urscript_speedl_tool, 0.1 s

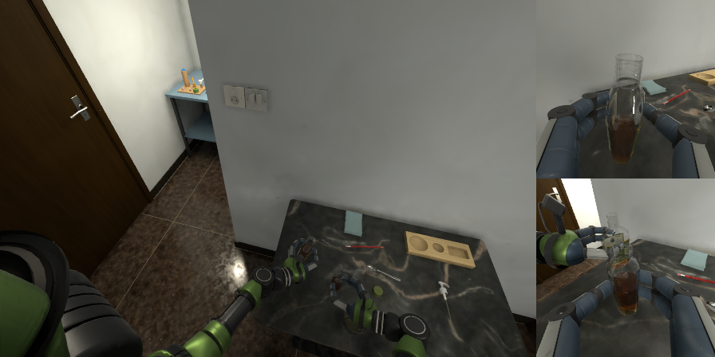R 244 835 298, -38 36 85, 91 -2 42, 30, tips 0 -24 144, 12 24 146, -12 23 146. L 153 841 436, 51 17 84, 83 17 -53, 36, tips 0 27 144, 12 -27 147, -12 -27 147. Base. Camera 982, 0 72 69, 100 0 0

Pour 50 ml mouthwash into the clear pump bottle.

speedl(in_tool([0.000, 0.000, 0.000, 0.00, 0.00, 0.00]), a=5) # right
rq_move(223) # right
set_thumb([0.000, 0.000, 0.000]) # right
set_index([0.000, 0.000, 0.000]) # right
set_middle([0.000, 0.000, 0.000]) # right
speedl(in_tool([-0.006, -0.114, -0.105, 0.67, -0.19, -0.52]), a=5) # left
rq_move(212) # left
set_thumb([0.000, 0.000, 0.000]) # left
set_index([0.000, 0.000, 0.000]) # left
set_middle([0.000, 0.000, 0.000]) # left
set_base([0.000, 0.000, 0.00])
